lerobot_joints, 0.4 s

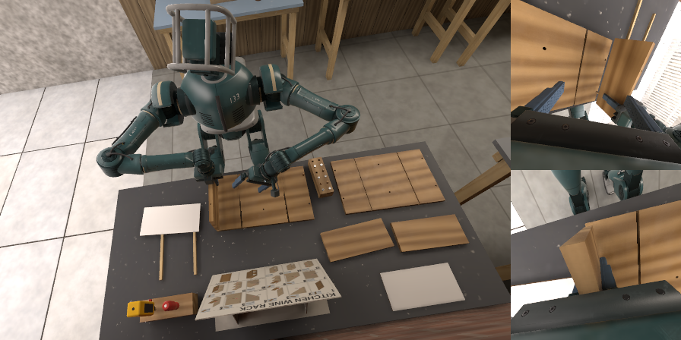R joints 99 34 -106 129 -92 77 -84, 314 -93 84, 0 0 -100, 3 100 0, 16. L joints 90 50 -89 117 -72 57 61, 399 56 167, -1 -62 -79, -1 -79 62, 110. Torso joints 351. Base. Camera 848 102 1105, -49 -1 -87, 14 99 -8
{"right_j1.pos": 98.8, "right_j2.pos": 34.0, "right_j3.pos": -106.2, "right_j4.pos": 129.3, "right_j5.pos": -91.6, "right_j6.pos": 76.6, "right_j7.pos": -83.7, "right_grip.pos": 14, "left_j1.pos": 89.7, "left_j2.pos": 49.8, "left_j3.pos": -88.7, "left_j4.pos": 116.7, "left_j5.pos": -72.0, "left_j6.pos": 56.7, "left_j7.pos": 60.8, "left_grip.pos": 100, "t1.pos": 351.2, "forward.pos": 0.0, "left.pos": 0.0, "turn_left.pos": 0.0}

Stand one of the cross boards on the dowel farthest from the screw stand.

{"right_j1.pos": 98.3, "right_j2.pos": 33.9, "right_j3.pos": -106.6, "right_j4.pos": 130.1, "right_j5.pos": -93.0, "right_j6.pos": 76.3, "right_j7.pos": -82.0, "right_grip.pos": 0, "left_j1.pos": 89.7, "left_j2.pos": 49.8, "left_j3.pos": -88.7, "left_j4.pos": 116.7, "left_j5.pos": -72.1, "left_j6.pos": 56.7, "left_j7.pos": 60.9, "left_grip.pos": 100, "t1.pos": 351.3, "forward.pos": 0.1, "left.pos": 0.1, "turn_left.pos": 0.0}
